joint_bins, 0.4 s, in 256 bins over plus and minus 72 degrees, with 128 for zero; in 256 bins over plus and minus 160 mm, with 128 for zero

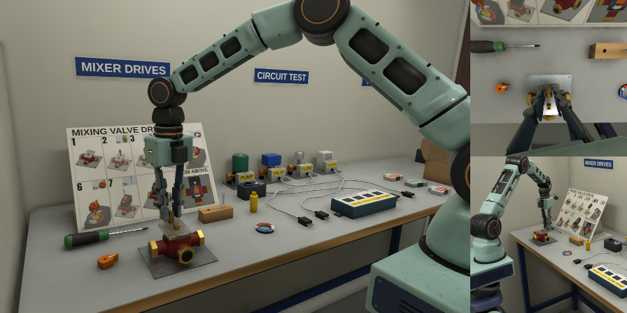R joints -25 44 12 77 -10 60 -155, 533 312 99, 0 0 -100, 22 -98 1, 23. Torso joints 396. Base. Camera -137 567 401, 82 -53 -23, -54 -84 3

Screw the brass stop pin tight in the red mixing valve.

122 127 117 128 138 127 165 16 128 128 128 128
